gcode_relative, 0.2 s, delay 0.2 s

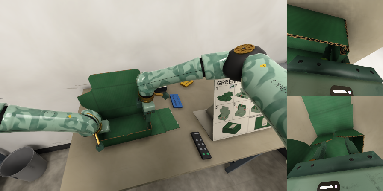R 505 -121 84, 2 0 -100, -100 -2 -2, 59. L 499 112 23, 38 0 -92, 0 100 0, 23. Base. Camera 142 -20 567, 71 -17 -68, -24 -97 0

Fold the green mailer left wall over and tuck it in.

T1 G91 G1 X0.0 Y0.0 Z0.0 A0.0 B0.0 C0.0 S59.8
T2 G91 G1 X0.0 Y0.0 Z2.1 A0.0 B0.0 C0.0 S27.8
